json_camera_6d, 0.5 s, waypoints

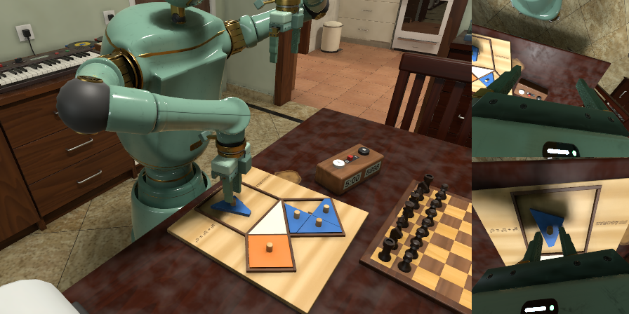R -7 89 846, 3 84 54, 46 -49 74, 33. L 144 -307 1013, 1 84 54, 61 -43 66, 110. Base. Camera 592, -1 -84 -54
{"right": {"position": [-0.007, 0.089, 0.846], "rotation": [-0.887, -0.228, 0.401, 0.461, -0.486, 0.743], "gripper": 0.033}, "left": {"position": [0.144, -0.307, 1.013], "rotation": [-0.793, -0.321, 0.518, 0.609, -0.434, 0.664], "gripper": 0.110}, "base": [0.000, 0.000, 0.000]}

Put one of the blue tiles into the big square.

{"right": {"position": [-0.007, 0.105, 0.856], "rotation": [-0.886, -0.232, 0.401, 0.463, -0.483, 0.743], "gripper": 0.033}, "left": {"position": [0.144, -0.307, 1.013], "rotation": [-0.793, -0.320, 0.518, 0.609, -0.434, 0.664], "gripper": 0.110}, "base": [0.000, 0.000, 0.000]}
